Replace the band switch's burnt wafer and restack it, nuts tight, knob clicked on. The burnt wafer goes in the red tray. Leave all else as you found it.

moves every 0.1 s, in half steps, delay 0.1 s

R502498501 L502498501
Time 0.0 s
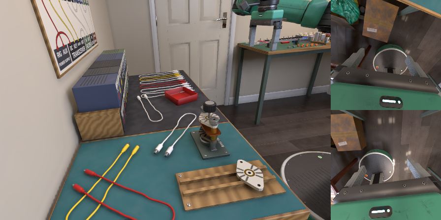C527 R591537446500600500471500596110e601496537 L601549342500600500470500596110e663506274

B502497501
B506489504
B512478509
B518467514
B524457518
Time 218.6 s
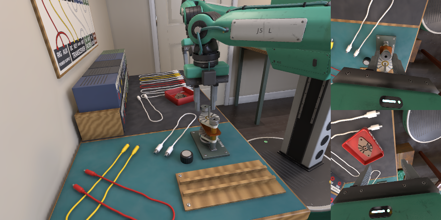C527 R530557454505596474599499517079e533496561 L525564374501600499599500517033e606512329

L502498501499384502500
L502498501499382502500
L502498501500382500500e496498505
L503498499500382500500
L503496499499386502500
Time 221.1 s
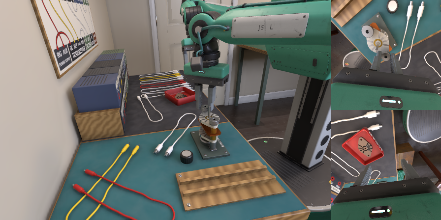C527 R530557454505596474599499517079e533496561 L525564374500600499422501562024e606508329

L504498500501618498500
L504500500499616497500
L504500500499616497500e497506503
L504498500499616497500
L505498498501618498500
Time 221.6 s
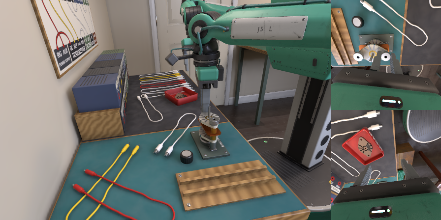C527 R530557454505596474599499517079e533495561 L525564374500600499515501599024e606510329

L503498497501616498500e497506503
L503498497501616498500
L503500497501616498500
L503500497501616498500e497506503
L503500497501618498500
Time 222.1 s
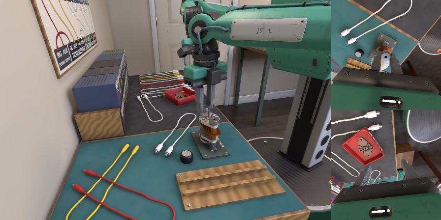C527 R530557454505596474599499517079e533495561 L525564374500600499593500537024e606512329

L503498497501616498500e497504503
L503498497501614498500
L503500497501616498500e497502503
L502500496501616498500
L502500496500616500500
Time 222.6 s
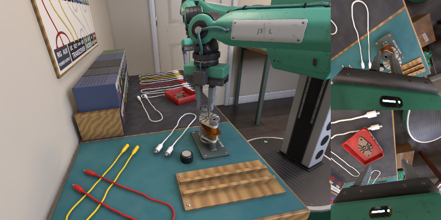C527 R530557454505596474599499517079e533495561 L525564374501600499579499438024e606512329

L502500496500616500500e497502503
L502500496500616500500
L501500498500616500500
L501500498500610500500e497504503
L501498498500570500500
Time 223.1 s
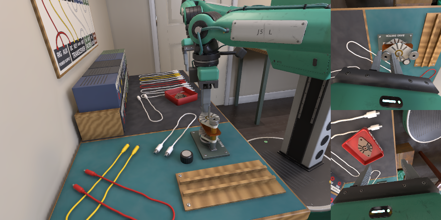C527 R530557454505596474599499517079e533495561 L525564374501600499487499401024e606513329

L501498498500530500500
hold
hold
L501498498500452500510
L501498498500406500500
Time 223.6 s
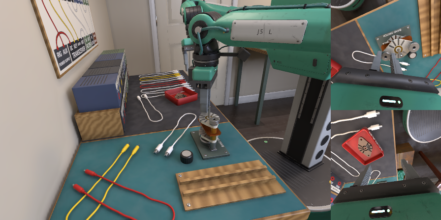C527 R530557454505596474599499517079e533496561 L525564374501600499468499405024e606513329

L501498498499382502500e497496503
L502498501497382501500
L504498502497384501500
L504500502499384502500e497496503
L503498499499382502500
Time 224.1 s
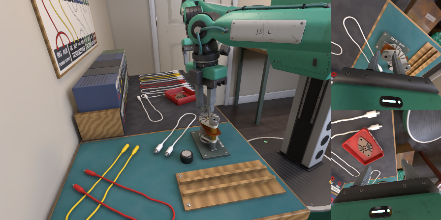C527 R530557454505596474599499517079e533495561 L525565374501600498564498423034e606513330

L503496499499384502500
L503498499499384502500e497500503
L503500499499384502500
L503498499499384502500
L502498501500384500500e496494505
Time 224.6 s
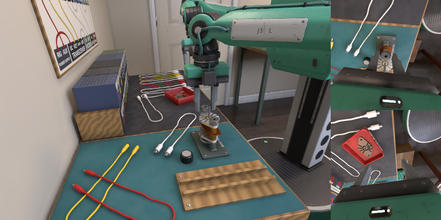C527 R530557454505596474599499517079e533496561 L525565374500600498599500517034e606512329

L502498501500384500500
L502498501499384502500
L503498499499382502500
L503498499499382502500e497496503
L503498499499384502500
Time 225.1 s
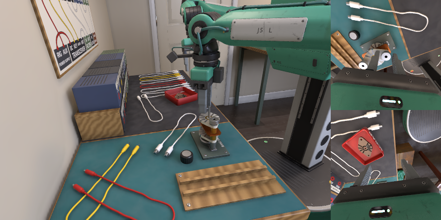C527 R530557454505596474599499517079e533496561 L525565374501600499535501594034e606511329

L502498501499384502500e499492502
L503498499500384500500
L502498501500384500500
L502498501499384502500e499498502
L503498499499382502500
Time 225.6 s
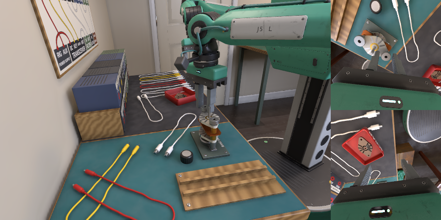C527 R530557454505596474599499517079e533495561 L525565374501600499436502577034e606510330

L503496499499384502500e499492502
L504500500499382502500
L502498501499382502500
L503498499499384502500e499496502
L503498499499386502500
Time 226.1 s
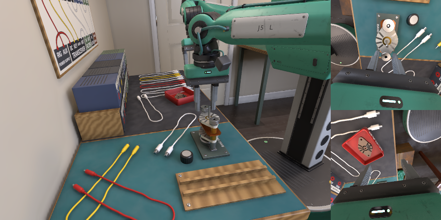C527 R530557454505596474599499517079e533495561 L525564374501600499401500484034e606508330

L503498499499398502480
L502498501500476500500e496496505
L502498501501560498500
L502498501501608498500
L502498501503616499500e497510501
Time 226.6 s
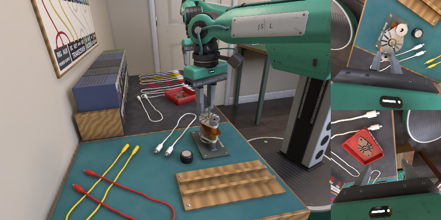C527 R530557454505596474599499517079e533496561 L525564374501600498407500463024e606507330

L502498501503618499500
L504498500501616498500
L504498500501618498500e497510501
L504498500501618498500
L504498500501616498500e494506504
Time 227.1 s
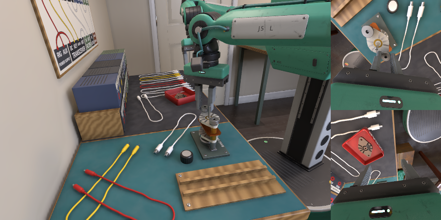C527 R530557454505596474599499517079e533495561 L525564374500600499422501562024e607509329

L504498500499618497500
L504498500499618497500e493502506
L504498500499616497500
L504498500499616497500
L505498498499614497500e497506503
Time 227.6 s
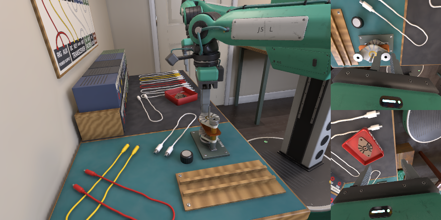C527 R530557454505596474599499517079e533496561 L525565374500600499514501599024e606510329

L505498498499616497500
L505498498499616497500e497504503
L505498498499618497500
L505498498501616498500e497500503
L503498497501614498500
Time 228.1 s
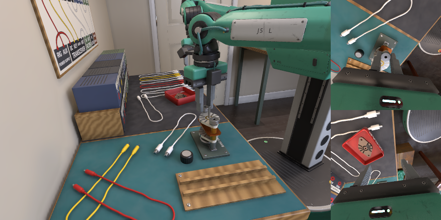C527 R530557454505596474599499517079e533495561 L525565374500600499593500537024e606512329

L503498497499616497500
L503498497499618497500
L503498497499618497500e497504503
L503498497501616498500
L503498497501616498500e497500503
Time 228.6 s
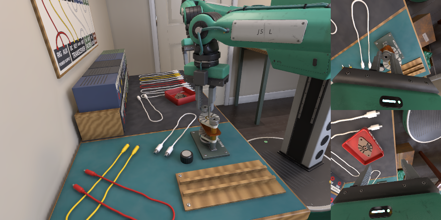C527 R530557454505596474599499517079e533495561 L525565374500600499579499439024e606513329

L503498497499616497500
L502498496499616497500
L501498498501616498500e493502506
L501498498500608500500
L501498498500570500500
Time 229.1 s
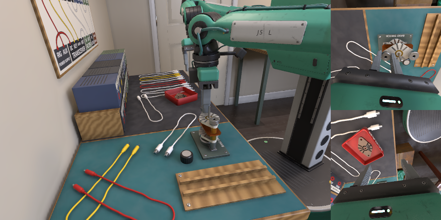C527 R530557454505596474599499517079e533495561 L525565374501600499487499401024e606513329

L503498499500526500500
hold
hold
L503498499499454502510
L503498499499408502500e497494503
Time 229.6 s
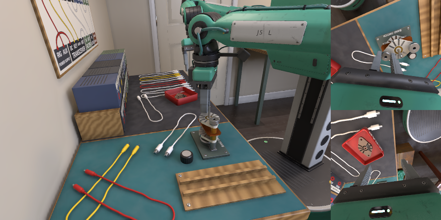C527 R530557454505596474599499517079e533495561 L525565374501600499469499405024e606514329

L503498499499384502500
L502498501499384502500
L502500501500384500500e497502503
L502498501500386500500
L503498499499384502500e497496503
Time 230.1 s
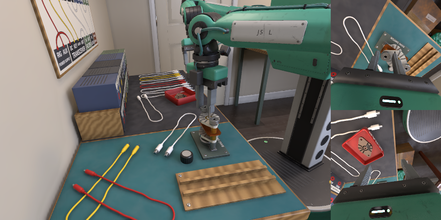C527 R530557454505596474599499517079e533495561 L525565374501600499564499423034e606513329

L503500499497384501500
L503498499499382502500
L502498501499384502500e497498503
L503498499500384500500
L502498501500384500500e496492505
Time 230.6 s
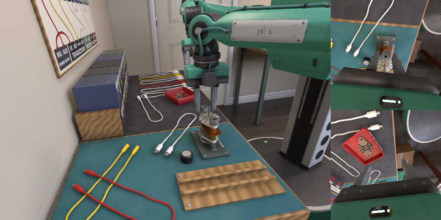C527 R530557454505596474599499517079e533495561 L525565374500600499598500517034e606512329

L502500501499384502500
L502498501499384502500
L503496499499384502500e497498503
L503498499500384500500
L503498499500382500500
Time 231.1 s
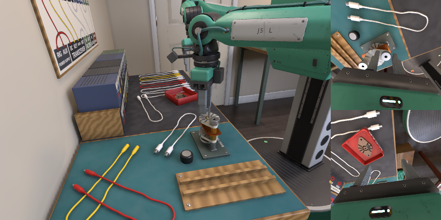C527 R530557454505596474599499517079e533495561 L525565374500600499536501593034e606511329

L503498499500382500500e497498503
L503498499499382502500
L502498501499384502500e499492502
L503500499499384502500
L503496499497384501500
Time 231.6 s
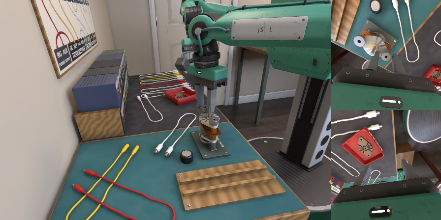C527 R530557454505596474599499517079e533495561 L525565374501600499437501578034e606510329

L502498501499384502500e496492505
L502498501499384502500
L503498499499382502500
L503498499499384502500
L503498499499384502500e499494502
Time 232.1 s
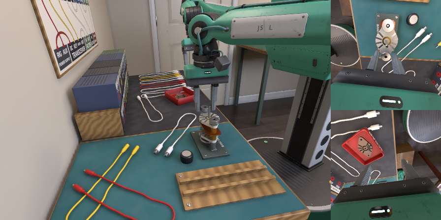C527 R530557454505596474599499517079e533496561 L525565374501600498401500484034e606508330

L502498501499398502480
L502496501500474500500
L503500499501554498500e497504503
L503500499503598499500
L503500499503608499500
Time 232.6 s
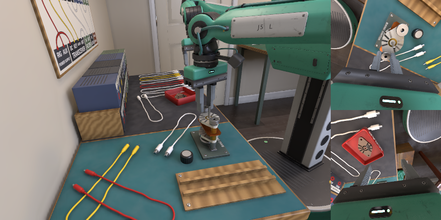C527 R530557454505596474599499517079e533495561 L525565374501600498408500461024e606507330

L503500499501610498500e497512501
L503500499501608498500
L504500500501606498500e494504504
L504500500501608498500
L504500500501608498500
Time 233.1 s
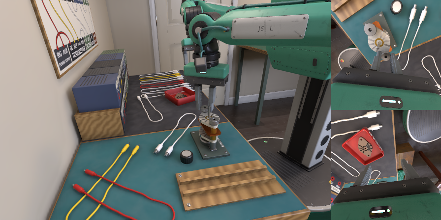C527 R530557454505596474599499517079e533495561 L525565374500600499416500554024e606509329

L504500500499606497500e497506503
L504500500499606497500
L504500500499608497500
L504500500499608497500e493504506
L504500500499608497500
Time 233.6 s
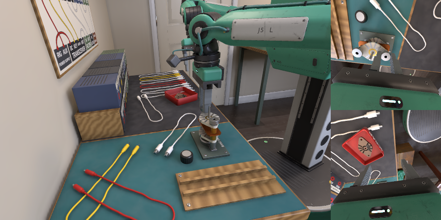C527 R530557454505596474599499517079e533495561 L525565374500600499496501600024e606511329

L504500500499608497500
L505500498499606497500e497504503
L505500498501598498500
L505500498501590498500
L505500498501584498500
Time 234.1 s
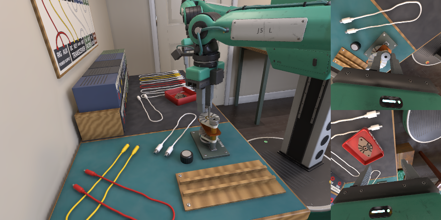C527 R530557454505596474599499517079e533495561 L525565374500600499577501564024e606511329

L503500497501580498500e497502503
L503500499500552500500
L502500501500522500500
hold
hold
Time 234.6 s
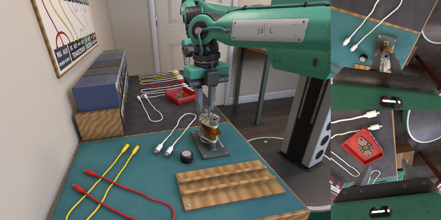C527 R530557454505596474599499517079e533495561 L525565374501600499597500524024e606512329

L504500502500518500500
L504500502500534500500
L504500502500542500500
L504500502501540498500
L504500500501528498500
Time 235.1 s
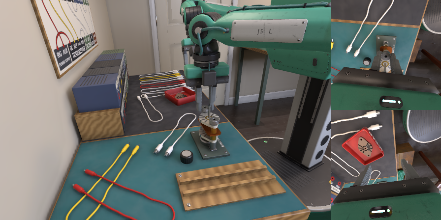C527 R530557454505596474599499517079e533495561 L525565374500600499600500503023e606512329

hold
hold
L503498499500502500512
hold
hold
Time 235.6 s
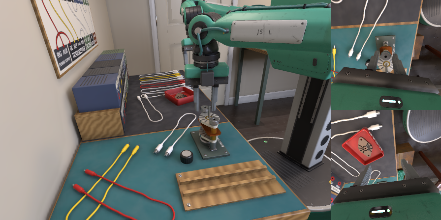C527 R530557454505596474599499517079e533495561 L525565374501600499600499494035e606513329

L502498501
L502494501500498500500
L502478501500492500500
L503456499500480500500e495474507
L502424501500450500500e496458509
L502400501500420500503e497446512
